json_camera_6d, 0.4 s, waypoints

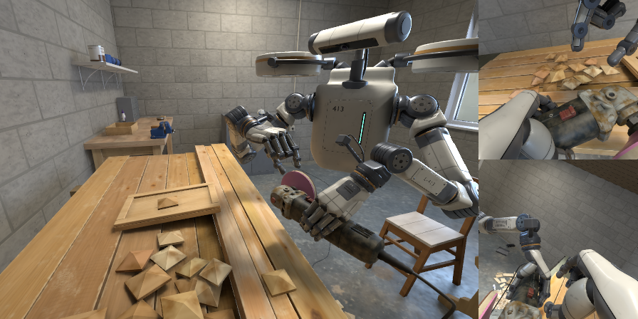R 126 17 573, 40 91 -13, 41 -30 -86, 28, tips 15 17 124, 15 76 125, 6 44 74, -10 41 66, -22 39 60. L 187 149 563, -26 74 62, 81 -18 56, 59, tips 14 -7 125, 20 -82 125, 4 -82 125, -13 -81 121, -28 -96 107. Camera 1317, 0 -95 -31
{"right": {"position": [0.126, 0.017, 0.573], "rotation": [0.820, -0.288, 0.494, 0.413, -0.299, -0.860], "gripper": 0.028, "thumb": [0.015, 0.017, 0.124], "index": [0.015, 0.076, 0.125], "middle": [0.006, 0.044, 0.074], "ring": [-0.010, 0.041, 0.066], "little": [-0.022, 0.039, 0.060]}, "left": {"position": [0.187, 0.149, 0.563], "rotation": [-0.530, -0.646, 0.550, 0.807, -0.185, 0.561], "gripper": 0.059, "thumb": [0.014, -0.007, 0.125], "index": [0.020, -0.082, 0.125], "middle": [0.004, -0.082, 0.125], "ring": [-0.013, -0.081, 0.121], "little": [-0.028, -0.096, 0.107]}}

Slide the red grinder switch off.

{"right": {"position": [0.147, 0.039, 0.566], "rotation": [0.793, -0.368, 0.485, 0.351, -0.375, -0.858], "gripper": 0.028, "thumb": [0.015, 0.017, 0.124], "index": [0.015, 0.076, 0.125], "middle": [0.006, 0.044, 0.074], "ring": [-0.010, 0.041, 0.066], "little": [-0.021, 0.039, 0.060]}, "left": {"position": [0.188, 0.144, 0.561], "rotation": [-0.530, -0.646, 0.549, 0.807, -0.186, 0.560], "gripper": 0.045, "thumb": [0.016, -0.044, 0.118], "index": [0.021, -0.063, 0.123], "middle": [0.004, -0.072, 0.123], "ring": [-0.012, -0.076, 0.121], "little": [-0.028, -0.095, 0.107]}}
